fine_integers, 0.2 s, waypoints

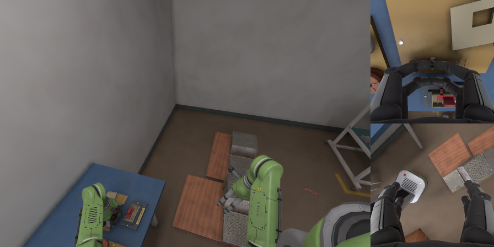R 366 -277 1012, 14 17 -97, 52 -85 -7, 126, tips 18 -74 147, 18 74 147, -18 74 147, -18 -74 147. L 451 287 809, -2 -5 -100, 90 -44 0, 3, tips 18 9 131, 18 -10 131, -18 -6 129, -18 6 129. Base. Camera 115 -16 1687, 74 -14 -65, -19 -98 0
36635,-27703,101249,-28940,-7940,-2810,12610,1842,-7383,14668,1842,7364,14674,-1842,7364,14674,-1842,-7364,14674,45136,28657,80935,26436,16465,-690,276,1845,915,13067,1842,-961,13102,-1842,-609,12930,-1842,581,12933,0,0,0

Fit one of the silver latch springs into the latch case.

36675,-27702,101235,-28937,-7942,-2823,12610,1842,-7381,14668,1842,7362,14674,-1842,7362,14674,-1842,-7362,14674,45164,28642,80894,26442,16451,-706,0,1845,316,12761,1842,33,12507,-1842,-77,12624,-1842,50,12625,4,-4,0
